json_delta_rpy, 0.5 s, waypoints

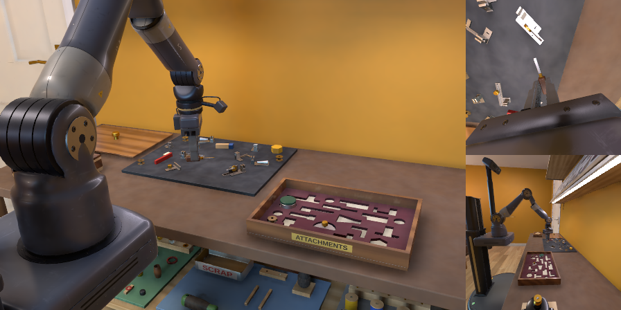R 561 70 68, 0 0 -100, -89 -45 0, 13. Base. Camera -373 -537 515, 82 43 -38, 45 -89 -6

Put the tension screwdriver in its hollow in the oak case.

{"arm": {"position": {"x": -27.1, "y": -192.2, "z": 4.1}, "rotation": {"roll": -0.1, "pitch": 0.1, "yaw": -13.6}, "grip": 0.07}}
